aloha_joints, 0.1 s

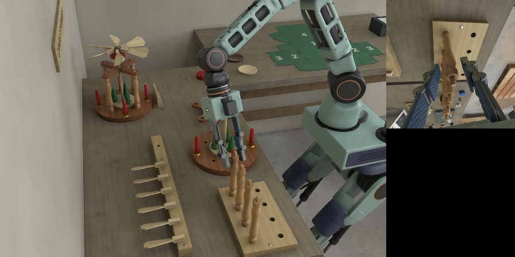R joints 24 25 38 101 10 62 -100, 473 157 164, -12 39 -91, -96 -28 0, 42. Torso joints 297. Base. Camera 823 1000 900, -22 -79 -58, -96 27 -1
[0.417, 0.441, 0.658, 1.756, 0.180, 1.074, -1.741, 0.30, 0.297, 0.000, 0.000, 0.000]

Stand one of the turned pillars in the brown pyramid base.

[0.404, 0.454, 0.655, 1.778, 0.175, 1.032, -1.736, 0.30, 0.297, 0.000, 0.000, 0.000]
